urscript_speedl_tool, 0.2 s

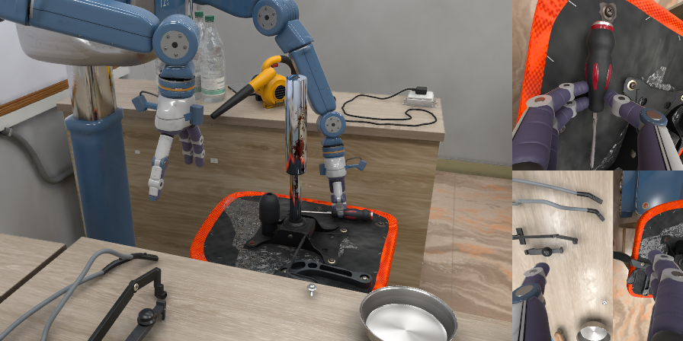R -147 392 833, -9 100 2, 33 2 94, 126, tips 0 -75 146, 12 74 147, -12 74 147. L 216 701 1243, 11 95 -31, -12 -29 -95, 17, tips 0 16 145, 12 -19 146, -12 -17 146. Camera 1364, -1 42 91, 100 2 0

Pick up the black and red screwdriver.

speedl(in_tool([0.000, 0.000, 0.000, 0.00, 0.00, 0.00]), a=5) # right
rq_move(0) # right
set_thumb([0.000, 0.000, 0.000]) # right
set_index([0.000, 0.000, 0.000]) # right
set_middle([0.000, 0.000, 0.000]) # right
speedl(in_tool([0.000, 0.000, 0.000, 0.00, 0.00, 0.00]), a=5) # left
rq_move(249) # left
set_thumb([0.000, 0.000, 0.000]) # left
set_index([0.000, 0.000, 0.000]) # left
set_middle([0.000, 0.000, 0.000]) # left
